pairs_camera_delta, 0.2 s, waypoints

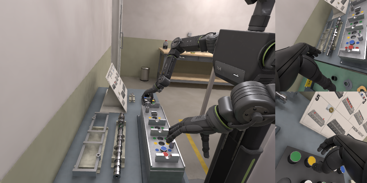R 74 75 1197, -9 92 39, -95 -19 24, 32, tips 13 17 104, 20 62 105, 5 62 105, -8 34 55, -17 33 50. L 142 152 444, -8 92 39, 79 30 -54, 81, tips 13 10 103, 18 -89 104, 3 -90 105, -11 -90 102, -24 -88 86. Base. Camera 1454, 8 -91 -40

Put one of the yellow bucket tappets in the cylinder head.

R: position x=-1 y=+16 z=+7 rotation rx=+0.4 ry=+0.2 rz=-0.3 grip=+1 thumb thumb_x=+0 thumb_y=+0 thumb_z=+0 middle middle_x=+0 middle_y=+1 middle_z=+0 little little_x=+0 little_y=+0 little_z=+0 | L: position x=+0 y=+0 z=+0 | base forward=+0 left=+0 turn_left=+0.0
